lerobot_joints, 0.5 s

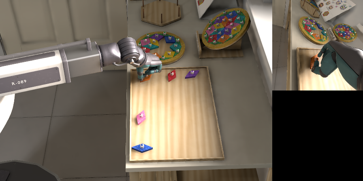R joints -30 89 89 23 -59 -40, 580 390 18, 0 0 -100, 45 89 0, 2, tips 18 32 104, 18 63 105, 7 36 87, -8 32 78, -18 32 70. Torso joints 511. Camera 874 -870 1154, -19 70 -68, 97 22 -4
{"j1.pos": -29.8, "j2.pos": 88.7, "j3.pos": 88.6, "j4.pos": 23.1, "j5.pos": -58.5, "j6.pos": -40.5, "grip.pos": 2, "thumb_x.pos": 17.6, "thumb_y.pos": 32.2, "thumb_z.pos": 104.1, "index_x.pos": 18.2, "index_y.pos": 62.7, "index_z.pos": 104.6, "middle_x.pos": 6.5, "middle_y.pos": 35.9, "middle_z.pos": 86.8, "ring_x.pos": -8.3, "ring_y.pos": 31.8, "ring_z.pos": 78.2, "little_x.pos": -18.0, "little_y.pos": 32.3, "little_z.pos": 70.0, "t1.pos": 511.4}

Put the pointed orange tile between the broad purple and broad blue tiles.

{"j1.pos": -29.9, "j2.pos": 88.0, "j3.pos": 87.6, "j4.pos": 22.5, "j5.pos": -57.5, "j6.pos": -39.5, "grip.pos": 0, "thumb_x.pos": 17.6, "thumb_y.pos": 33.8, "thumb_z.pos": 103.2, "index_x.pos": 19.1, "index_y.pos": 57.7, "index_z.pos": 102.9, "middle_x.pos": 6.5, "middle_y.pos": 35.5, "middle_z.pos": 86.3, "ring_x.pos": -8.3, "ring_y.pos": 31.2, "ring_z.pos": 77.1, "little_x.pos": -17.6, "little_y.pos": 32.1, "little_z.pos": 70.2, "t1.pos": 511.4}
